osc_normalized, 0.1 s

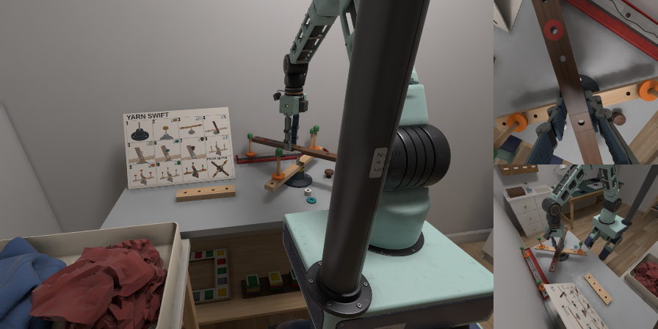R 539 13 152, 0 1 -100, 71 -71 0, 33. Base. Camera -299 287 487, 89 -11 -44, -14 -99 -3

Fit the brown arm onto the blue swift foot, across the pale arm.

[-0.002, -0.003, -0.020, 0.000, 0.000, 0.000, 1.00, 0.000, 0.000, 0.000]
